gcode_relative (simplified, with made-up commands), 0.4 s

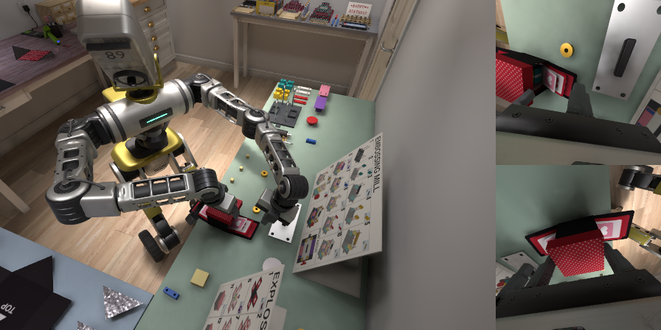R 446 2 80, -12 29 -95, -93 -37 0, 86. L 556 85 57, -27 -13 -95, 89 36 -30, 0. Base. Camera 832 -265 774, -50 48 -72, 67 74 2

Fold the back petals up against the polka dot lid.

T1 G91 G1 X0.0 Y0.0 Z0.0 A0.0 B0.0 C0.0 S83.8
T2 G91 G1 X2.3 Y0.1 Z0.4 A0.9 B0.8 C-0.2 S0.4
